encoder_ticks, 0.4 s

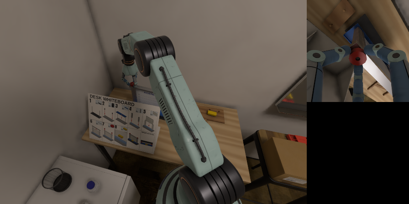R joints 16 50 61 1 65 111, 620 -181 228, 0 0 -100, -62 -78 0, 31, tips 0 -23 146, 20 9 146, -22 14 147. Torso joints 315. Base. Camera 28 158 805, 50 -44 -75, -66 -75 0
2233,2614,2740,2065,2789,3317,31,0,-23,146,20,9,146,-22,14,147,315,0,0,2048

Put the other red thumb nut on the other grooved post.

2233,2614,2740,2065,2788,3318,48,0,-32,146,28,16,146,-28,16,147,315,0,0,2048
